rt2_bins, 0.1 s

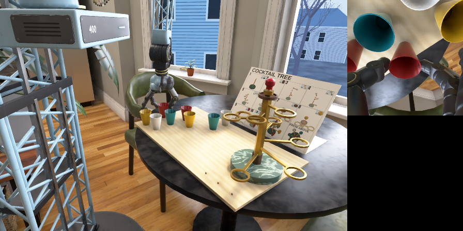R 264 495 93, -2 21 -98, -100 4 3, 50, tips 0 -38 175, 30 101 174, 0 35 178, -30 101 174. Base. Camera 452 -563 513, -11 91 -41, 99 12 -1

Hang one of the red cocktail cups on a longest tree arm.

0 127 123 143 128 128 128 196 128 128 128 128 128 128 128 128 128 128 128 128 128 128 128
